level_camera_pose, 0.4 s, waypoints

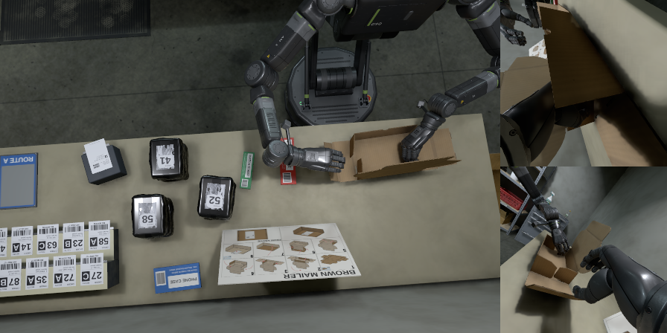R 273 1200 213, 58 81 -4, 81 -58 -6, 44, tips 15 19 124, 21 77 125, 4 79 125, -12 80 122, -28 82 109. L 604 1313 230, 26 62 -74, 95 -4 30, 0, tips 16 -42 123, 20 -55 126, 6 -52 124, -12 -49 120, -27 -51 108. Base. Camera 1339, 0 99 15, 100 0 0
R568800303558581496581442494044t500500500i500500500m500500500r500500500l500500500 L651828308526562426595496530000t500500500i500500500m500500500r500500500l500500500 B500500500

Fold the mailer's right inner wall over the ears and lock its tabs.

R558804303561579497579439496050t500496500i500503500r500501500l500499500 L651831308526563427595495530000t506462475i499528486m499510495r500502499
